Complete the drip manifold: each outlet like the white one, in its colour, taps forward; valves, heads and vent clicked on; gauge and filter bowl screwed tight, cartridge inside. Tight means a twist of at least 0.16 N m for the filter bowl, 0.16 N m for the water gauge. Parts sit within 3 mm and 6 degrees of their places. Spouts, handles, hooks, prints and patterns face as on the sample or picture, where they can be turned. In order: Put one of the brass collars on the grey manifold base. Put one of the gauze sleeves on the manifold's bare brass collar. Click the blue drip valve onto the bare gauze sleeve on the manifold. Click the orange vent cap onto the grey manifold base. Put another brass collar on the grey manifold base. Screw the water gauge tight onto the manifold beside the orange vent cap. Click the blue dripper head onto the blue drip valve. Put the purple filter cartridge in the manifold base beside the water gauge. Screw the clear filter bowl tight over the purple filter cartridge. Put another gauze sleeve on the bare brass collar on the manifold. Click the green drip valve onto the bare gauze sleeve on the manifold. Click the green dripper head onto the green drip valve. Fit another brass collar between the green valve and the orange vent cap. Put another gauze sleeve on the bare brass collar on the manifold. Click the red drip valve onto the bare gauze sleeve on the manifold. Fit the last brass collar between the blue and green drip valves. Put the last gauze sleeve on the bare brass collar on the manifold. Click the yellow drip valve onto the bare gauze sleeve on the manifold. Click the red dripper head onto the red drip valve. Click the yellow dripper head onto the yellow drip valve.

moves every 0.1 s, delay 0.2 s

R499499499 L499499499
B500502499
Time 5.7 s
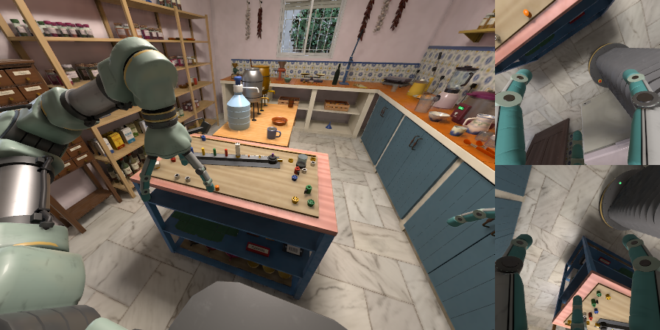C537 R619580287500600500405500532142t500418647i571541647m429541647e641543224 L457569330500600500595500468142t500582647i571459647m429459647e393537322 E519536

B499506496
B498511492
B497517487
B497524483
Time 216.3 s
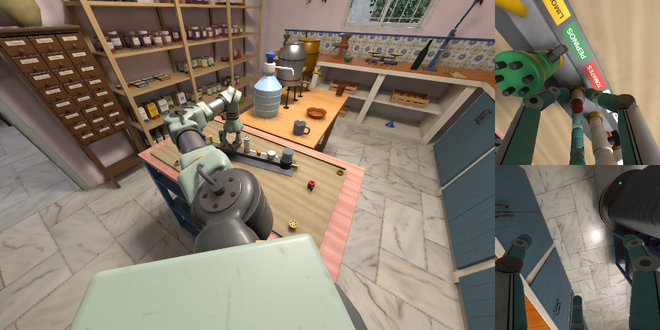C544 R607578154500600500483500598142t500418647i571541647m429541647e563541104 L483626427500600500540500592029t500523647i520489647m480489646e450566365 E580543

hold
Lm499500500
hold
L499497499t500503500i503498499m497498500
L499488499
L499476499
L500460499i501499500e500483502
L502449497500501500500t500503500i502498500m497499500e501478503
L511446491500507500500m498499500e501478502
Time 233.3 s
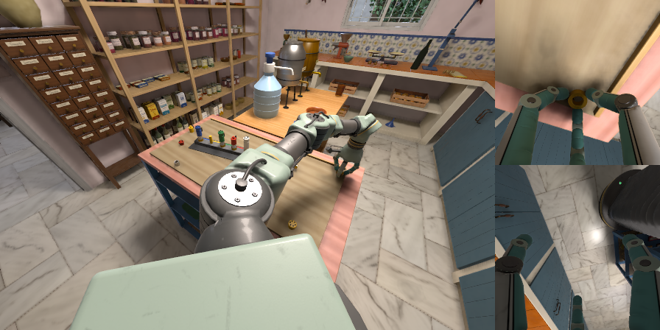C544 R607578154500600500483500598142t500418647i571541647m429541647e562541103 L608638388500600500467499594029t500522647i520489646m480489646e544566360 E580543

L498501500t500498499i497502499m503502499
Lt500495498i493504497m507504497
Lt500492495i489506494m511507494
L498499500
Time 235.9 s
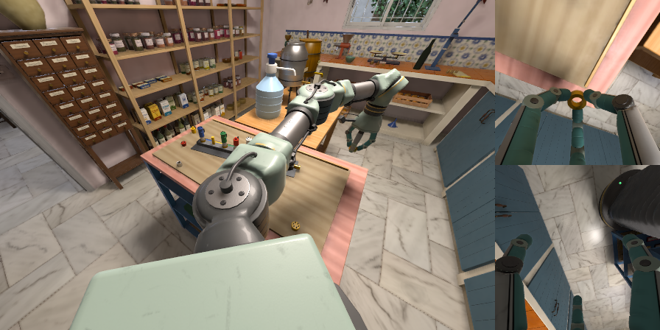C544 R606579154499600500483500598142t500418647i571541647m429541647e560541104 L607603389499600501467499594023t500519646i517490646m482490646e540547364 E580543

B458535513
B453539514
B450542515
B448543516
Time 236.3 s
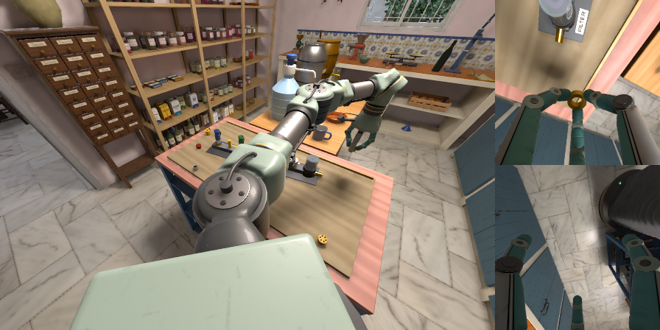C544 R606578154500600500483500598142t500418647i571541647m429541647e561541103 L608602388499600501467499594023t500519646i517490646m482490646e541547363 E580543

B446544517
B446545517
B446545516
B448543515
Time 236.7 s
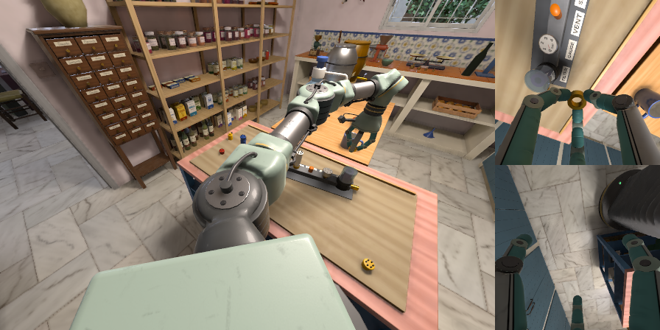C544 R607578154500600500483500598142t500418647i571541647m429541647e562541103 L608603388499600500467499594023t500519646i517490646m482490646e542547362 E580543

B451540515
Lt500493497i490504495 B456537514
B461533512
B468528510
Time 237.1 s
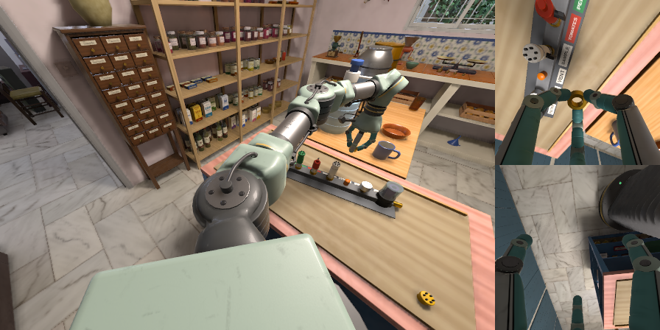C544 R607577154500600500483500598142t500418647i571541647m429541647e563541103 L609603388500600500467500594023t500519646i517490646m482490646e544547361 E580543

B474522508
B481516506
B488509503
hold
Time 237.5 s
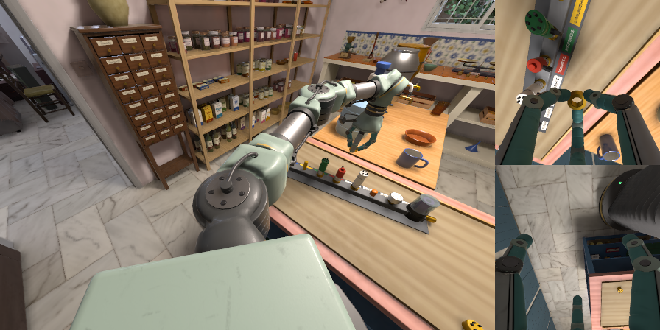C544 R607578153500600500483500598142t500418647i571541647m429541647e564541103 L609603388499600500467500594023t500519646i517490645m482490646e544547361 E580543

hold
hold
hold
hold
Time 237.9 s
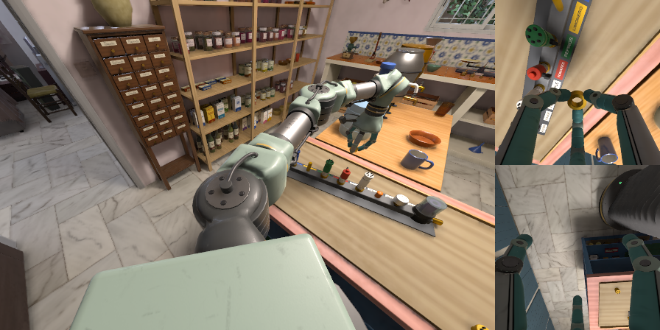C544 R607578154500600500483500598142t500418647i571541647m429541647e562541104 L609603388499600501467499594023t500519646i517490645m482490646e543547362 E580543

hold
hold
hold
hold
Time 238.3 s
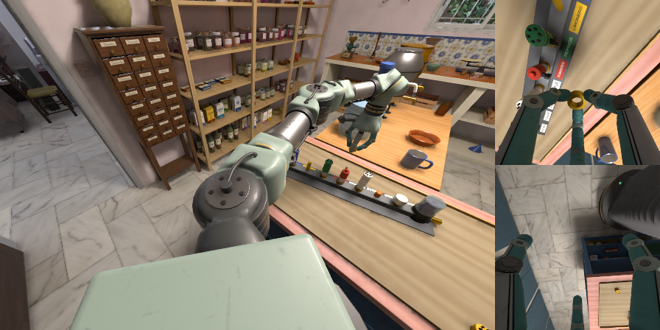C544 R607578154500600500483500598142t500418647i571541647m429541647e562541103 L608603388499600500467499594023t500519646i517490645m482490646e543547362 E580543

hold
hold
hold
E496501
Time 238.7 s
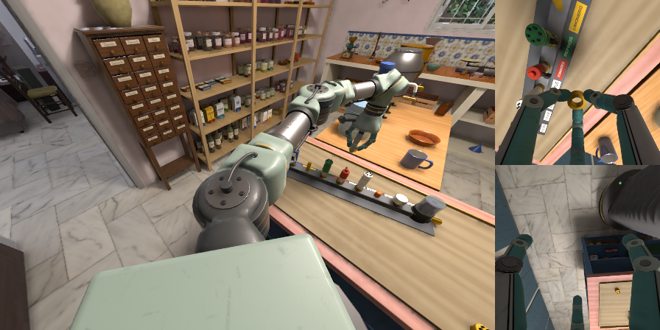C544 R607578154500600500483500598142t500418647i571541647m429541647e562541103 L608603388499600500467499594023t500519646i517490645m482490646e543547362 E580543

E477502
Li491505496m511505495 E446505
E412507
E387509
